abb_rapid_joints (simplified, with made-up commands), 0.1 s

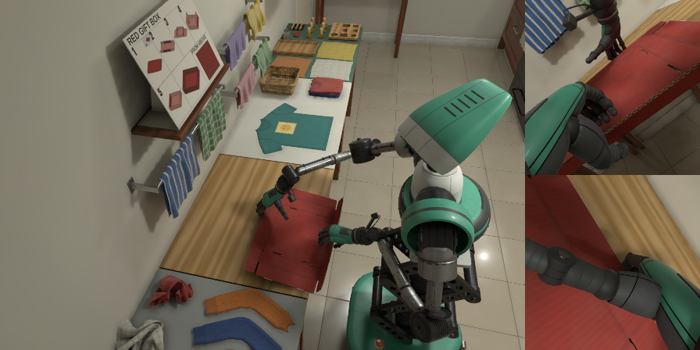R joints 61 21 -60 73 44 -66 20, 604 -60 11, -13 -7 -99, 91 39 -15, 66, tips 122 1 31, 23 80 105, 4 84 111, -13 78 106, -32 97 106. L joints -6 32 -48 137 -35 -64 53, 356 45 27, 39 -5 -92, -91 14 -39, 41, tips 15 -16 124, 20 -73 124, 3 -70 125, -13 -71 122, -29 -71 109. Torso joints 253. Base. Camera 289 1028 1303, 23 -70 -68, -96 -26 -6
T_ROB_R: MoveAbsJ [61.0,21.2,-60.3,72.9,44.1,-66.3,20.4], v10, fine, tool0;
T_ROB_R: g_MoveTo 66.2;
T_ROB_R: Set_thumb [121.9,1.0,31.4];
T_ROB_R: Set_index [23.1,80.2,104.9];
T_ROB_R: Set_middle [4.4,84.1,111.4];
T_ROB_R: Set_ring [-13.5,78.1,105.6];
T_ROB_R: Set_little [-31.7,97.4,105.8];
T_ROB_L: MoveAbsJ [-6.0,31.5,-47.6,136.6,-35.1,-64.1,53.2], v10, fine, tool0;
T_ROB_L: g_MoveTo 41.1;
T_ROB_L: Set_thumb [14.7,-15.9,123.8];
T_ROB_L: Set_index [20.0,-73.5,124.3];
T_ROB_L: Set_middle [2.8,-70.5,125.4];
T_ROB_L: Set_ring [-12.8,-71.0,122.5];
T_ROB_L: Set_little [-28.6,-71.1,109.5];
Set_torso [253.5];
Set_base [0.0,0.0,0.0];

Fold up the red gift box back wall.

T_ROB_R: g_MoveTo 65.6;
T_ROB_R: Set_thumb [122.4,1.0,31.3];
T_ROB_R: Set_index [23.2,80.6,104.9];
T_ROB_R: Set_middle [4.4,83.9,111.4];
T_ROB_R: Set_ring [-13.5,77.9,105.5];
T_ROB_R: Set_little [-31.9,98.8,105.1];
T_ROB_L: g_MoveTo 60.9;
T_ROB_L: Set_thumb [14.8,-6.4,124.4];
T_ROB_L: Set_index [20.5,-81.6,124.9];
T_ROB_L: Set_middle [3.5,-83.0,125.0];
T_ROB_L: Set_ring [-12.8,-82.0,121.7];
T_ROB_L: Set_little [-27.4,-82.6,109.5];
